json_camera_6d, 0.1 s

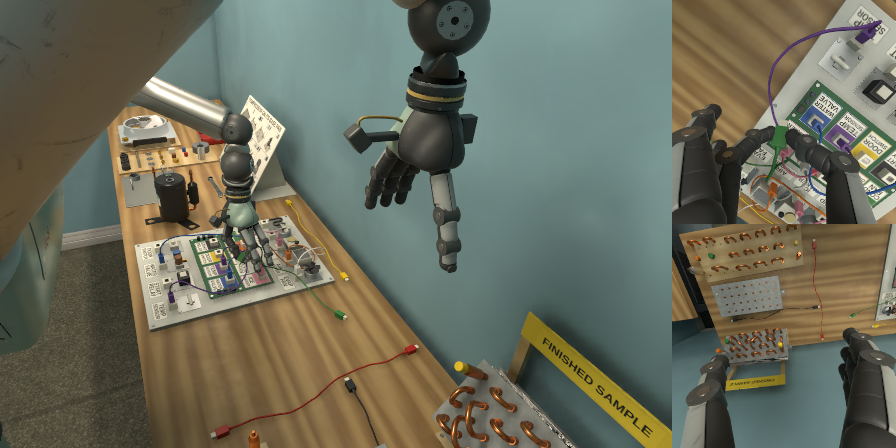R 96 -1 551, -5 85 53, -38 -50 78, 126, tips 0 -75 145, 23 74 147, 0 74 147, -23 74 147. L -241 79 1126, -4 94 35, -85 -22 48, 7, tips 0 10 141, 23 -77 145, 0 -15 147, -23 -77 146. Base. Camera 807, 5 -85 -53
{"right": {"position": [0.096, -0.001, 0.551], "rotation": [-0.925, 0.160, -0.344, -0.376, -0.504, 0.778], "gripper": 0.126, "thumb": [0.000, -0.075, 0.145], "index": [0.023, 0.074, 0.147], "middle": [0.000, 0.074, 0.147], "ring": [-0.023, 0.074, 0.147]}, "left": {"position": [-0.241, 0.079, 1.126], "rotation": [-0.530, 0.271, -0.804, -0.847, -0.218, 0.484], "gripper": 0.007, "thumb": [0.000, 0.010, 0.141], "index": [0.023, -0.077, 0.145], "middle": [0.000, -0.015, 0.147], "ring": [-0.023, -0.077, 0.146]}, "base": [0.000, 0.000, 0.000]}

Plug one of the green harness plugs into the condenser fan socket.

{"right": {"position": [0.096, -0.001, 0.551], "rotation": [-0.925, 0.160, -0.344, -0.376, -0.504, 0.777], "gripper": 0.126, "thumb": [0.000, -0.075, 0.145], "index": [0.023, 0.074, 0.147], "middle": [0.000, 0.074, 0.147], "ring": [-0.023, 0.074, 0.147]}, "left": {"position": [-0.248, 0.112, 1.084], "rotation": [-0.422, 0.157, -0.893, -0.901, -0.176, 0.395], "gripper": 0.000, "thumb": [0.000, -0.011, 0.130], "index": [0.023, -0.074, 0.146], "middle": [0.000, 0.032, 0.114], "ring": [-0.023, -0.074, 0.147]}, "base": [0.000, 0.000, 0.000]}
